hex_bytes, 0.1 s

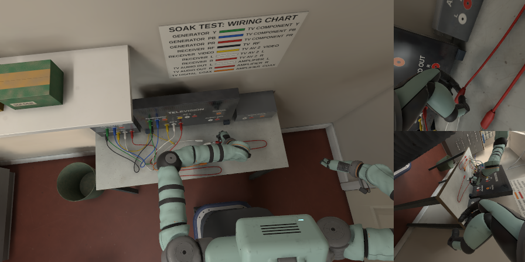R 560 1094 181, 7 91 40, -98 0 19, 8, tips 15 24 90, 15 54 92, 5 36 62. L 103 1186 287, -39 91 -11, 10 -7 -99, 2, tips 15 -29 90, 16 -49 91, 6 -38 54. Base. Camera 1218, 0 96 28, 100 0 0

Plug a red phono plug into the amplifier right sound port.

800800800800800800E578008008008008008008008008008397E27C48668038A4FFF800800800800800800800800800800800800
